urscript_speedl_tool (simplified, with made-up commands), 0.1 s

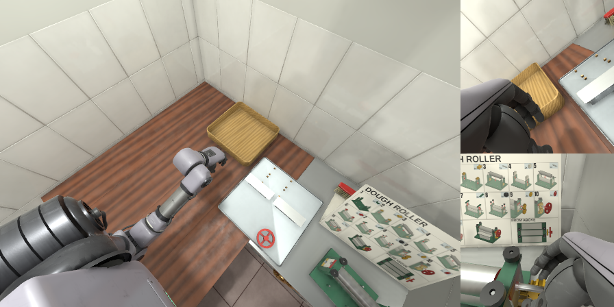R 569 829 -261, -36 83 43, 84 9 53, 34, tips 15 22 125, 23 71 125, 5 71 126, -11 40 65, -27 37 58. L -55 721 304, 0 100 0, -68 0 -73, 33, tips 15 -23 124, 23 -71 126, 5 -71 126, -11 -40 66, -27 -37 59. Base. Head 43 63. Camera 939, 0 89 45, 100 0 0

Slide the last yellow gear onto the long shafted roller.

right: speedl(in_tool([0.004, -0.002, 0.005, 0.00, 0.00, 0.00]), a=5)
right: rq_move(162)
right: set_thumb([0.000, 0.000, 0.000])
right: set_index([0.000, 0.000, 0.000])
right: set_middle([0.000, 0.000, 0.000])
right: set_ring([0.000, 0.000, 0.000])
right: set_little([0.000, 0.000, 0.000])
left: speedl(in_tool([0.000, 0.000, 0.000, 0.00, 0.00, 0.00]), a=5)
left: rq_move(167)
left: set_thumb([0.000, 0.000, 0.000])
left: set_index([0.000, 0.000, 0.000])
left: set_middle([0.000, 0.000, 0.000])
left: set_ring([0.000, 0.000, 0.000])
left: set_little([0.000, 0.000, 0.000])
set_base([0.000, 0.000, 0.00])
set_head([0.00, 0.00])
